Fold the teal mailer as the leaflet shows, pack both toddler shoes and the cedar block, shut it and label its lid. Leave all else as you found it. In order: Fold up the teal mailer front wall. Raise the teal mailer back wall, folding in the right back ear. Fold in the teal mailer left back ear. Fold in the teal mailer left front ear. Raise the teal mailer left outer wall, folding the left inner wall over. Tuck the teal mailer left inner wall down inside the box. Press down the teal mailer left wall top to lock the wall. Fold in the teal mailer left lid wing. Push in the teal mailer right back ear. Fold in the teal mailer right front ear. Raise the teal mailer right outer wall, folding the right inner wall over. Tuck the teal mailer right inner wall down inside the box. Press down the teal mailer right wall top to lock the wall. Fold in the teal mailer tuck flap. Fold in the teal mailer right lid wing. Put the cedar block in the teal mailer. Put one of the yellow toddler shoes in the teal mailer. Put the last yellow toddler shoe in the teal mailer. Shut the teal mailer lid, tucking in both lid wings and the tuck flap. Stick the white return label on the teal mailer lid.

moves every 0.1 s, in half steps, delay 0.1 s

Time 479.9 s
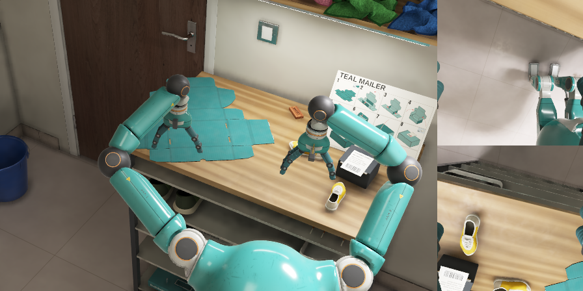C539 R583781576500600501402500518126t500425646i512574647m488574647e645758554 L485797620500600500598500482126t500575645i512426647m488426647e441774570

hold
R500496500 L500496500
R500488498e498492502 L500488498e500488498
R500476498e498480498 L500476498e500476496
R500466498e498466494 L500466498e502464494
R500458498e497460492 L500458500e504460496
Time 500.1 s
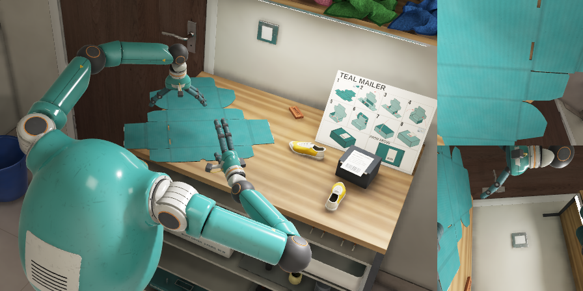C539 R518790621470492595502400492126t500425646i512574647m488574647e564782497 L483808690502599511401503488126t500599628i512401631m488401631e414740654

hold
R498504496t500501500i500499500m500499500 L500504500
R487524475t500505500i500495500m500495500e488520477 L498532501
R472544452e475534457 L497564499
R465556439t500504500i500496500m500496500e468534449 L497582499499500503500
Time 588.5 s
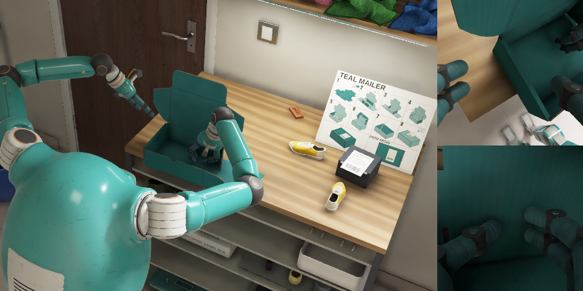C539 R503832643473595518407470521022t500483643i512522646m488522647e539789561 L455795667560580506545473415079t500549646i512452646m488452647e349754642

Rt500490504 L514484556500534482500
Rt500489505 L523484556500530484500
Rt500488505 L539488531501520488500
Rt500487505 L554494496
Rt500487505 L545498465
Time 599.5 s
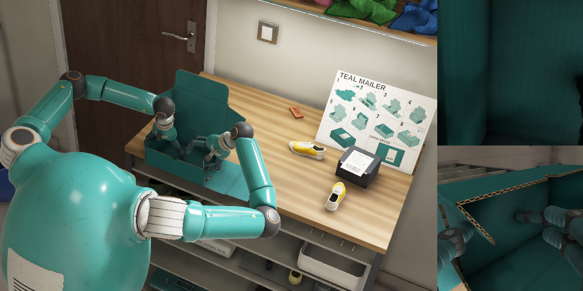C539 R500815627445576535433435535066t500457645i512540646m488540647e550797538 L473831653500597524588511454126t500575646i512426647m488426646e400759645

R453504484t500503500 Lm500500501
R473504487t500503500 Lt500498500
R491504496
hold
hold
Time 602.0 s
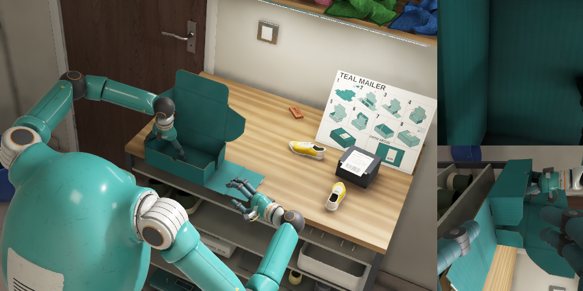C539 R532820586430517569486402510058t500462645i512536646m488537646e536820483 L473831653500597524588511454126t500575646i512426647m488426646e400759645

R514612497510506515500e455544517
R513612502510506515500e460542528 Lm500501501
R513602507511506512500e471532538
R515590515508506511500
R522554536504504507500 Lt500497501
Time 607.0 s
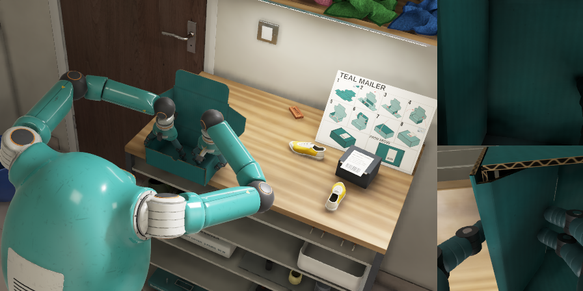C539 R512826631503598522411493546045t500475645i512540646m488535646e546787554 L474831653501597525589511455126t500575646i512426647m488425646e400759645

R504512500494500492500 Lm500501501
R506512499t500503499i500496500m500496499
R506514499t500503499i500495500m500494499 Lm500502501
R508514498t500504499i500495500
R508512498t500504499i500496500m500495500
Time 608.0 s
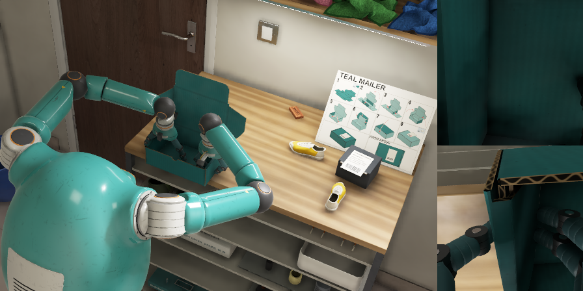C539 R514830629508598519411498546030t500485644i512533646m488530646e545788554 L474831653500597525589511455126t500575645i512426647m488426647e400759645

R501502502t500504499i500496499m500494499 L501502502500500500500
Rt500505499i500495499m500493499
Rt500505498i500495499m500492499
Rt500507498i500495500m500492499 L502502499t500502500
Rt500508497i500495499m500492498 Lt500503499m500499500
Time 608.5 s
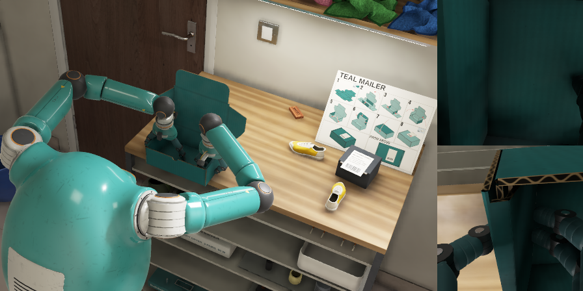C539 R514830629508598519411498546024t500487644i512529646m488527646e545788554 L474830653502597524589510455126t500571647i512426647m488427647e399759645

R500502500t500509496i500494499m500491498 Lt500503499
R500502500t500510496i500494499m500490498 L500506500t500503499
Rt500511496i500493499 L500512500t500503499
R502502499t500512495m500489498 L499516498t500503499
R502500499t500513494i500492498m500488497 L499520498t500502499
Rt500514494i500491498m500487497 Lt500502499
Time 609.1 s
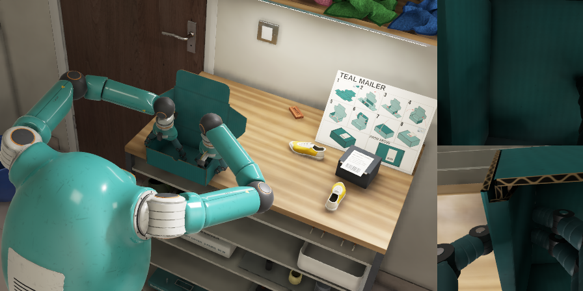C539 R514830629508598519411498546023t500487644i512528646m488526646e546788554 L474831654502597525589510455126t500575646i512426647m488426647e399759645

R503500501t500515493i500490498m500486497 L501518497t500501499
R503498501
Rt500517492i500489497m500485496 L499516498t500498500
R503498501
R503496501t500518491i500487497m500483495
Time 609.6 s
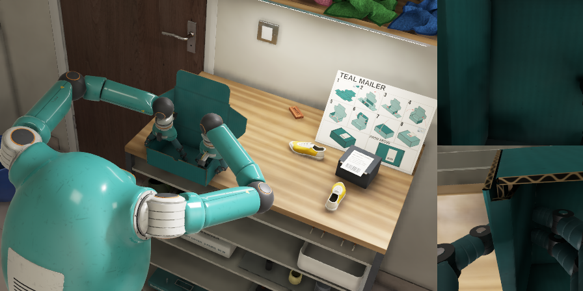C539 R515830629508598518411498546022t500488644i512528646m488526647e546788554 L474831654503597524589508455126t500578644i512426647m488426647e399760645

Lt500497501
Rt500519490i500486496m500482494 Lt500496502
R500494500t500520489i500486496m500482494
R500494500t500521489m500482495 Lt500495502
Rt500522489i500488497m500483495
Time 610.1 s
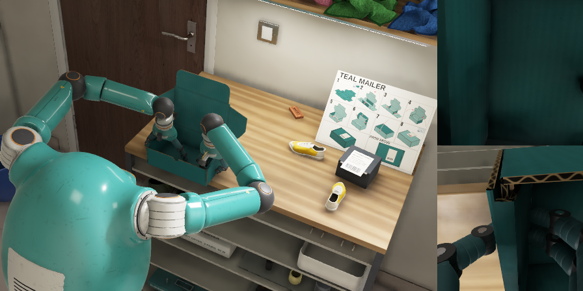C539 R515830629508598518411499546015t500490643i512523645m488522646e546787553 L474831654503597524589508455126t500577644i512426647m488426647e398760645

R498494501t500522488i500488497m500483495 Lt500495503
R496494502t500522487i500489496m500483494 Lt500495503
Rt500523487i500489496m500483494 Lt500495503m500501500
Rt500523486i500491497m500485494 Lt500495502
Rt500524486m500484494 Lt500495502
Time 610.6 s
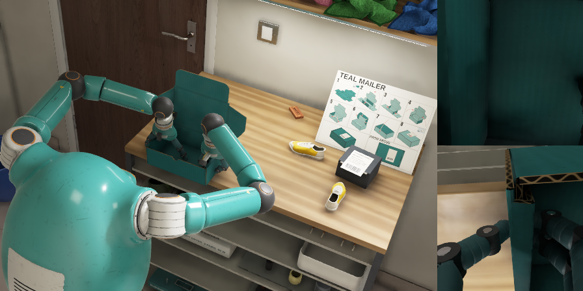C539 R516830628508598518411499546004t500495643i512516644m488516645e546787553 L474831654504597523589507455126t500576645i512426647m488426647e398760645

Rt500522487m500485494 Lt500495502
R495498503t500510495i500496499m500493498 Lt500495502
R498502501t500499500i500500499m500500499
R500504500t500498500i500502500m500502500 Lt500494502
R501504502t500497499i500503499m500503499
Rt500497499i500504500m500504500
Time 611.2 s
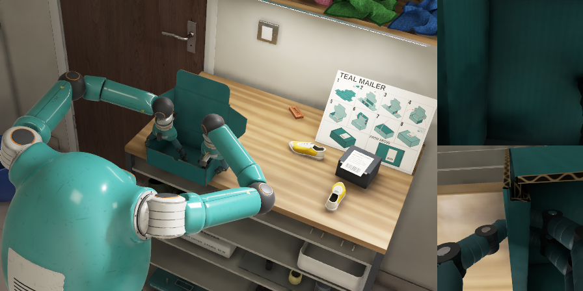C539 R516830628508598519411498546009t500492644i512518644m488518645e546788553 L474831653504597524589507455126t500576645i512426647m488426646e398760645

Rt500487500i500507501m500506500 Lt500494502
R500504500t500486501i500506502m500505501
Rt500489502i500503502m500502501
Ri500499501m500499501 Lt500493502
Rt500498501i500498501m500499501
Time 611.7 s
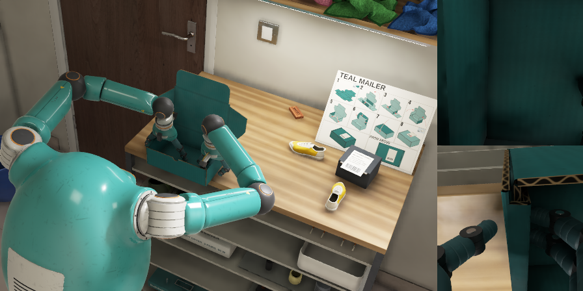C539 R516831629508598518411498546029t500478645i512524646m488523646e546788553 L474831653504597523589507455126t500576645i512426647m488426646e399760645

hold
R503496501t500499500 Lt500493503
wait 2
Lt500492503
hold
R499496503501500502500
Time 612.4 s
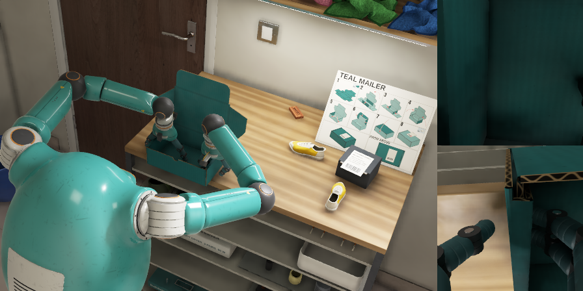C539 R516830628508598518411498546029t500476645i512523647m488523647e546788552 L474831653504597523589507455126t500576645i512426647m488426646e399760645

R496484505501500506500 L496520500t500492503
R496472505502498512500 L496522500
R499464503505498522500
R504460500507496530500
R507456501506496533500
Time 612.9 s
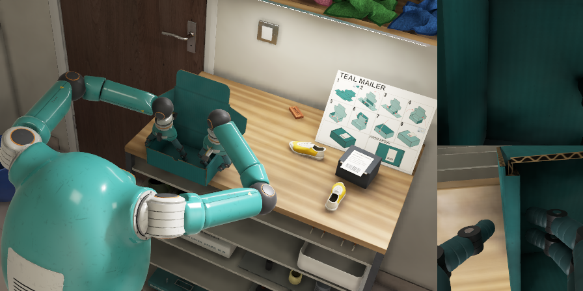C539 R515824629496598521412486545029t500476645i512523647m488523647e548787551 L474832653504597523589507455126t500576645i512426647m488426646e398760645

R507454505507496535500 Lt500492504
R507454512507496535500 L496522500
R508454519507496535500 Lt500491504
R506454520508496536500 L497522499t500491503
R500462521507496535500
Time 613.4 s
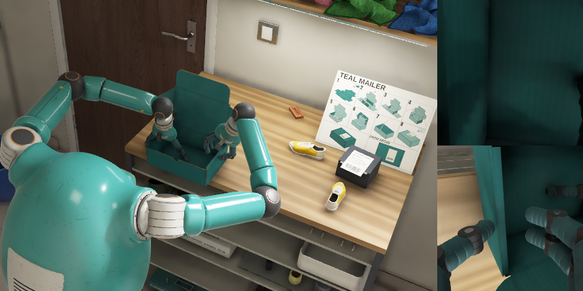C539 R516811631464590526419456540029t500476645i512523647m488523647e550786547 L474832653505597523589507455126t500576646i512426647m488426646e398760645

R485480524506496528500 Lt500492503
R473496526505498522500
R468506524503498519500
R474510519503498514500
R486516512502500508500 Lt500493502
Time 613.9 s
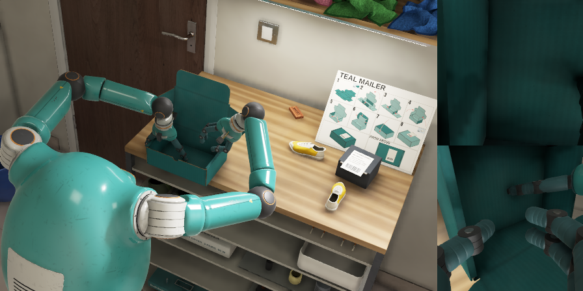C539 R509808637444578529431437535029t500476645i512523647m488523647e547789550 L474832653505597523589506455126t500575646i512426647m488426646e398760645

R494520506
R499522503 Lm500501501
R502524504
R504524503
R503520501
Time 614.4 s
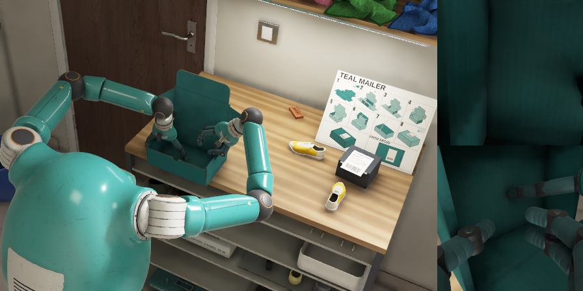C539 R508813638442576530432435535028t500477645i512523647m488522647e546793550 L474832653505597523589507455126t500576645i512426647m488425647e398760645

Rt500498501
hold
R501514502t500494502
Rt500493502
Rt500492502 Lm500502501
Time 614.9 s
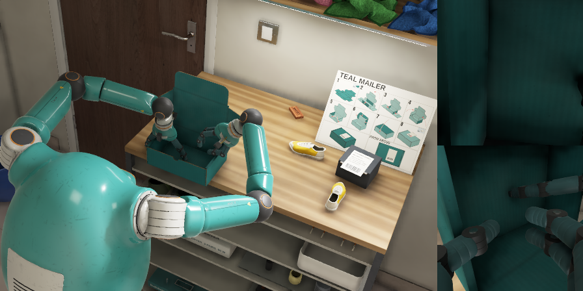C539 R508813638443577530432436535024t500481644i512523647m488522647e546793550 L474832653505597523589507455126t500576645i512426647m488425647e398760645

Rt500491502
Rt500490503 Lt500492503
R501506502t500484502i500505500m500505500
R503486501t500473501i500514500m500514500 Lm500502500
R508466498498500505500t500471500i500514500m500514500
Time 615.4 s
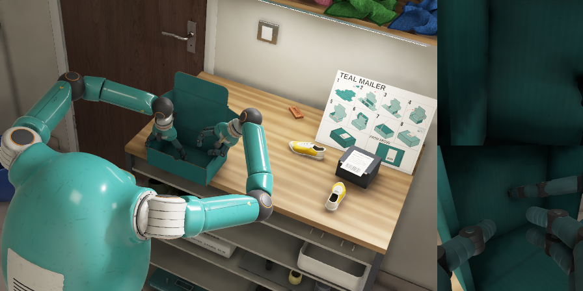C539 R508813638443577529431436535032t500476645i512525647m488525647e546793550 L474832653505597523589507455126t500576645i512426647m488426647e398760645

R524456490499506514500t500475499
R537458480496512522500t500485498
R545462474494514531500
R550462475494516535500t500505500
R552462479492516536500t500513501 Lt500492504
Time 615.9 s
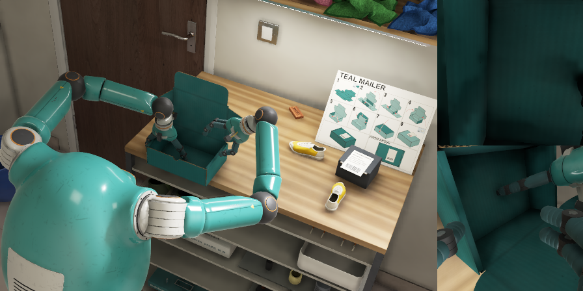C539 R515801634433567532447426542073t500447644i512537647m488537647e548791547 L474832653505597523589507455126t500576645i512426647m488427647e398760645

R552464486491516534500t500513501
R553462497492516536500t500509501 Lm500500501
R553462506494516535500t500504500 Lt500492503
R551462511493516533500
R553460515493516533500 Lm500501500
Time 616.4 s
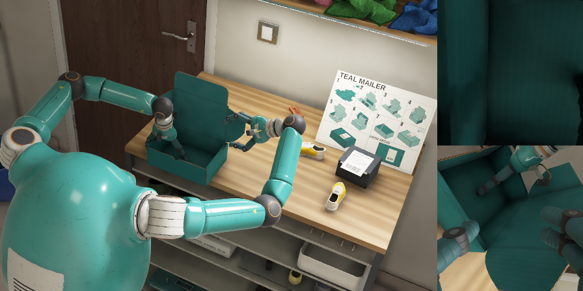C539 R529790632420545540480418553058t500461646i512537647m488537647e550791543 L474832653505597523589506455126t500575646i512426647m488425647e398760645

R552458517494516535500 Lt500493502
R545462521494516535500
R529464530493516533500
R509468538494514531500
R482472551494512526500
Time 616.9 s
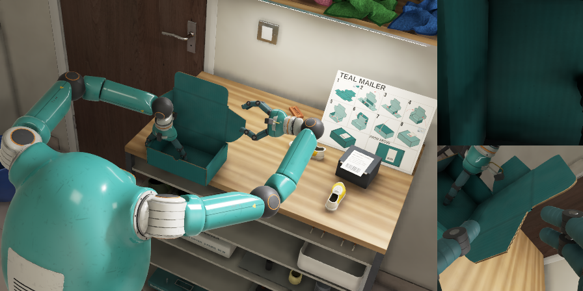C539 R539779638416522550514421559058t500462645i512537647m488537647e550786548 L474832653505597523589506455126t500575645i512426647m488426646e398760645

R461478559493512522500
R448486555497508515500e483514518
R445494545499504507500
R449500536501502502500
R457502530507500496500 Lt500493503
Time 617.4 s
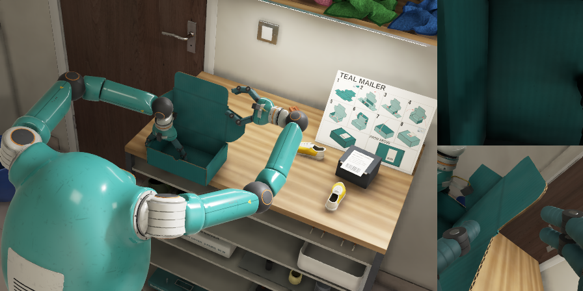C539 R527773651417512555529426560058t500462645i512537647m488537647e545788554 L474832653505597523589506455126t500576645i512426647m488426646e398760645

R475504520517498489500
R491500514527496483500
R499500507532496479500
R502502504532496479500
R501500497532496479500
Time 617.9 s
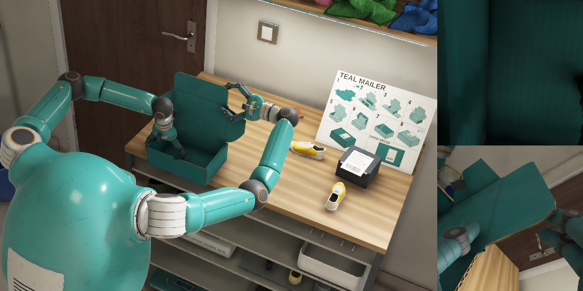C539 R522773655417512555517412544058t500462645i512537647m488537647e542790558 L474832653505597523589506455126t500576646i512426647m488426646e398760645

R498500492532496479500 Lt500494502
R497502490532496479500
R497504490532494479500
R499504489533494478500
R500506491533496478500t500501500
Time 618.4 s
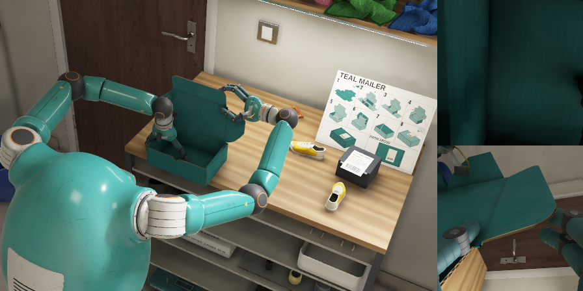C539 R521773652417512555497401516059t500461645i512538647m488537647e542792556 L474832653505597523589507455126t500576645i512426647m488426646e398760645

R500510491533496478500i500499500 Lm500500501
R500512491533496478500e504512486 Lt500493503
R499514489532496476500
R499516489532496476500t500498500
R500522491532494476500
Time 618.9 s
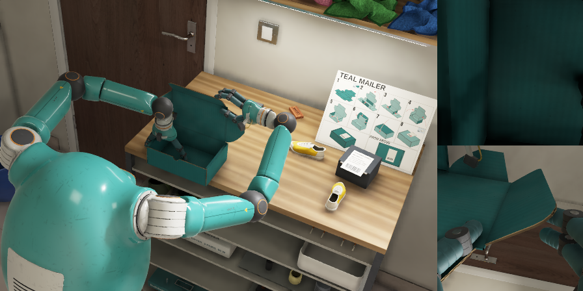C539 R519775649417511555478403486056t500464645i512538647m488537647e542796553 L474832654504597523589507455126t500576645i512426647m488424647e398760645

R501528493532494476500t500496500i500498500 Lt500492503m500502501
R501538493532496479500 Lm500503500
R499546494528496480500t500494501
R500552496517496489500i500497500
R500548500506498494500t500494500i500496499
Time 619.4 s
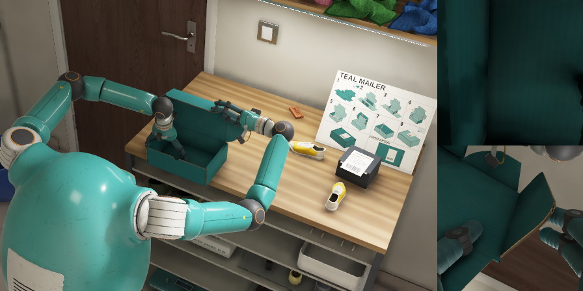C539 R518782646417512555462416461057t500464646i512539647m488537647e540802550 L474832653505597523589507455126t500576645i512426647m488427647e398760645

R501532502t500495500i500495499
R502516504
R504510503500498500500i500494500
hold
Lm500500501
